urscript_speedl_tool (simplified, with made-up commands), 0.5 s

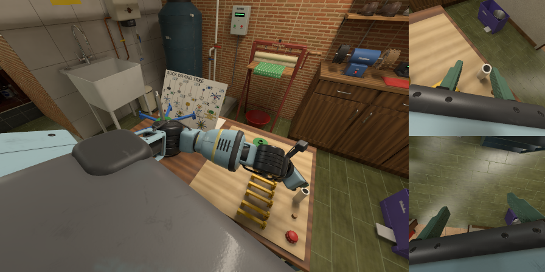R 517 227 -85, 0 100 1, 15 -1 99, 110. L 325 457 276, 74 65 16, 21 -1 -98, 53. Base. Head 39 44. Camera 1424, 0 69 72, 100 0 0

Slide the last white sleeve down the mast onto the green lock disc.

right: speedl(in_tool([0.000, 0.000, 0.000, 0.00, 0.00, 0.00]), a=5)
right: rq_move(0)
left: speedl(in_tool([0.010, 0.051, 0.071, -0.09, 0.02, 0.07]), a=5)
left: rq_move(133)
set_base([0.000, 0.000, 0.000])
set_head([0.00, 0.00])
